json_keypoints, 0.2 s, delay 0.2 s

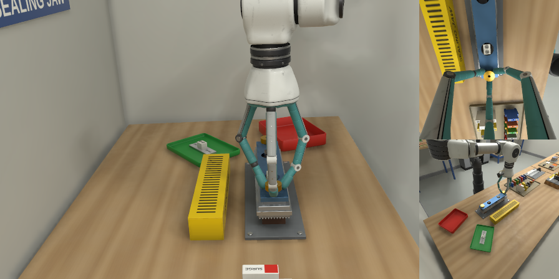R 504 -90 82, 0 0 -100, -85 53 0, 22, tips 0 -17 199, 16 8 199, -15 9 199. Base. Camera 508 583 429, 13 -92 -36, -99 -12 -7
{"arm": {"points": [504.8, -89.6, 201.9, 522.3, -100.6, 81.8, 486.6, -78.4, 81.9], "thumb": [0.0, -17.2, 199.1], "index": [15.6, 7.8, 199.4], "middle": [-15.0, 9.4, 198.8]}, "base": [0.0, 0.0, 0.000]}

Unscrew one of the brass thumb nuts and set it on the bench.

{"arm": {"points": [504.3, -89.5, 202.6, 515.4, -82.3, 82.6, 492.3, -96.9, 82.7], "thumb": [0.0, -6.1, 196.0], "index": [0.4, -1.6, 193.6], "middle": [-1.3, 3.4, 194.0]}, "base": [-0.1, 0.0, 0.000]}
